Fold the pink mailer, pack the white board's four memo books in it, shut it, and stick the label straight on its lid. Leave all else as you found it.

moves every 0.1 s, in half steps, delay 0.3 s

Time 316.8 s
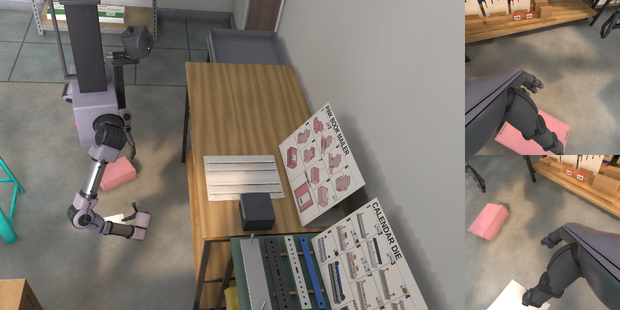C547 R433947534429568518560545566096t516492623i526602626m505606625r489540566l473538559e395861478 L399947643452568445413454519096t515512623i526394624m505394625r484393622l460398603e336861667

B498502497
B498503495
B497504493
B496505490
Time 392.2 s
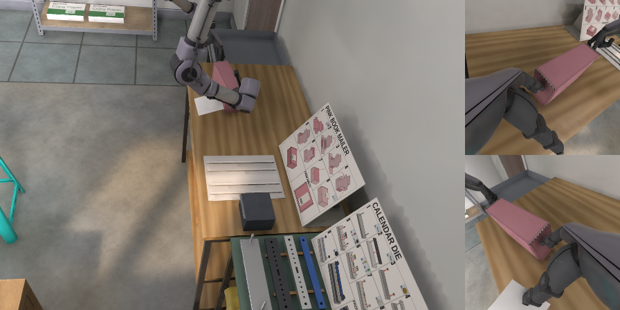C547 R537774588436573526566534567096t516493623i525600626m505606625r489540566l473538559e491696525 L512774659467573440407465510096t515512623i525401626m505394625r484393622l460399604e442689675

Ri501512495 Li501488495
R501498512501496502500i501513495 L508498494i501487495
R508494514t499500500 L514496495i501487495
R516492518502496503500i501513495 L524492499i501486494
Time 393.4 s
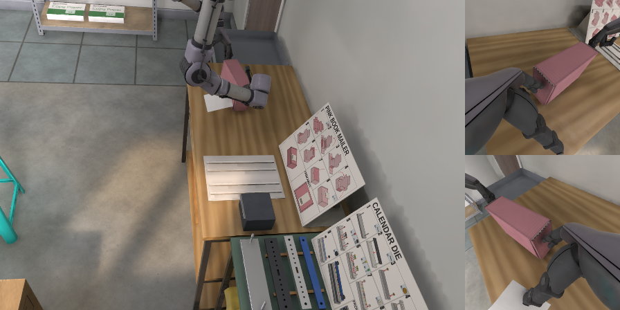C547 R548772592435572523566538565096t515492623i526608623m505606625r489540566l473538559e499698528 L523772663466572440407464509096t515512623i526395625m505394625r484393622l460399604e449691677

R528504524504494505500i501505498 L537506499
R521504521 L530506497494506499500
R516504518i501507498 L524506495i501493497
R507504515i501511496 L514504492i501495497
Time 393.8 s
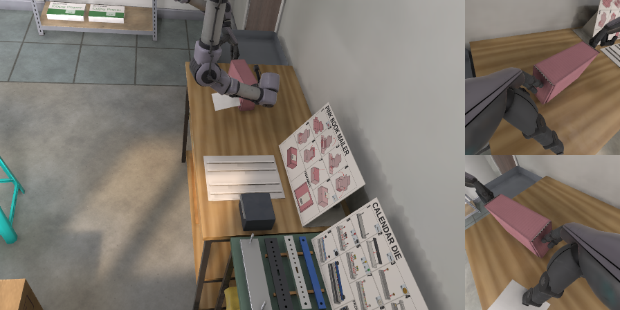C547 R557773595433571522565542564096t516492623i526604624m505606625r489540566l473538559e509701533 L532773666465572441408462509096t515512623i526391623m505394625r484393622l460399604e459694678

Ri501514494 L506502488497506500500i501495498
R496500511501496502500i502516493 Li501495498
R496500511i502517493 Li500496499
Rt499500500i502516493
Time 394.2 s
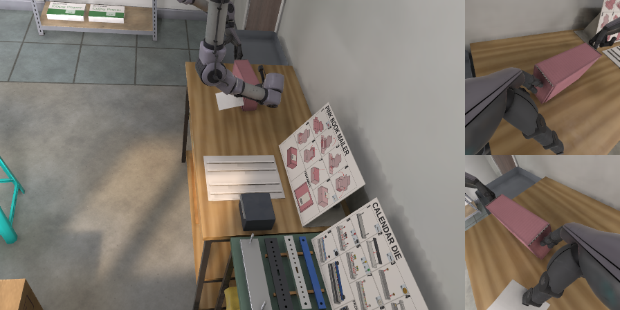C547 R560774596432570522564541565096t516492623i525600626m505606625r489540566l473538559e513701535 L535774667465572440408463509096t515512623i526392623m505394625r484393622l460399604e463695678

Ri502516492
Ri502517492
Li501495498
Ri502516492 Li500496498
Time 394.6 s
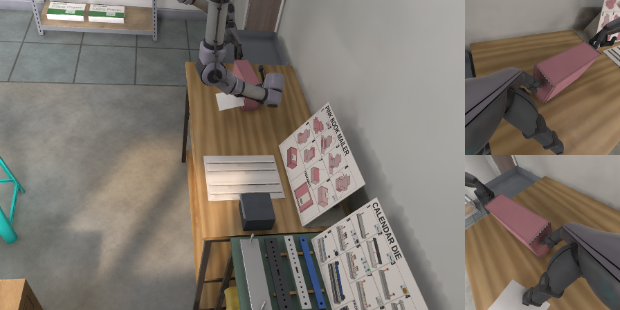C547 R560774596433571521564542564096t515493623i526603625m505606625r489540566l473538559e513701535 L535774667465572440408463509096t515512623i526393624m505394625r484393622l460399604e462695678

hold
Rt501500500
hold
Ri501508495 Li501492497
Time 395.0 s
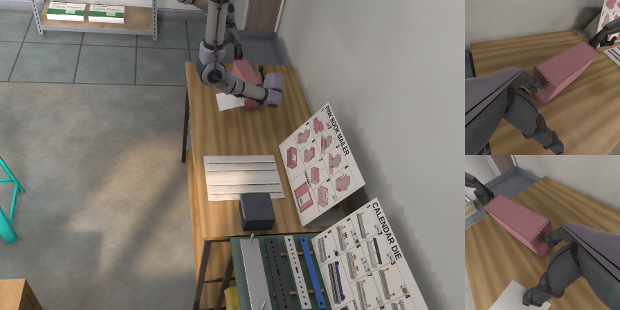C547 R560774596433571522565542564096t515493623i526608623m505606625r489540566l473538559e512701535 L535774667465572440408463509096t515512623i526397625m505394625r484393622l460399604e462695678

Ri501507496 Li501493497
Ri501506497 Li501493498
Ri501505498 Li501493498
Ri500503498 Li501493499
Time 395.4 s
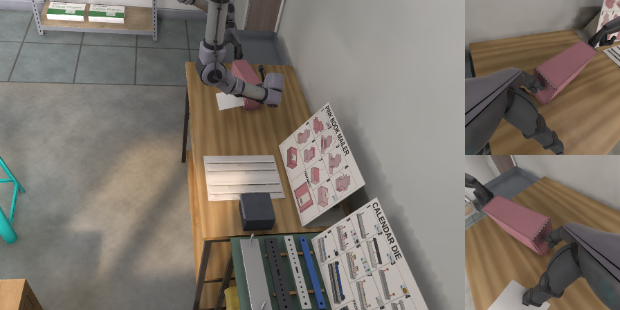C547 R560774596433571522565542564096t516492623i527611622m505606625r489540566l473538559e512701535 L535774667465572440408463510096t515512623i525400625m505394625r484393622l460399604e463695678

Ri500502499 Li501493499
Ri500501500 Li501493499
Ri500499500
Rt499500500i500498500
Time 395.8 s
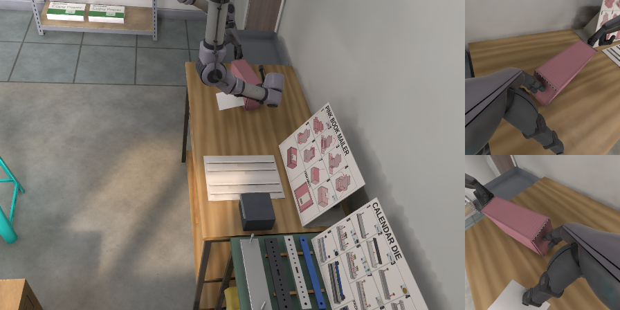C547 R561774596433571522565541564096t516492623i527612621m505606625r489540566l473538559e512701535 L535774667464572440408463510096t515512623i525404627m505394625r484393622l460399604e463695678

Ri500499500 Li501490497
Ri500502499
Li501490497
Ri501507497
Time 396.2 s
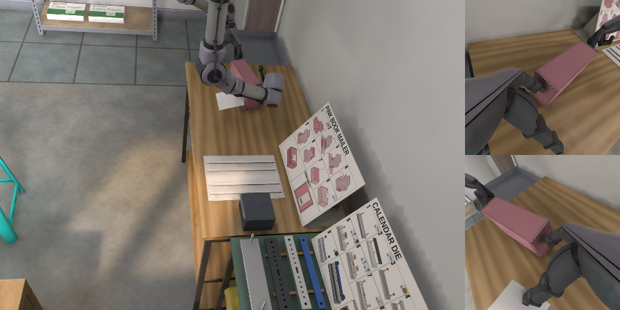C547 R560774597433571522564542564096t515492623i526604625m505606625r489540566l473538559e513701535 L535774667464572440408463511096t515512623i525405627m505394625r484393622l460399604e463695678

hold
Rt501500500i501509496 Li501492498
Ri501510496
Ri501511496 Li501493499
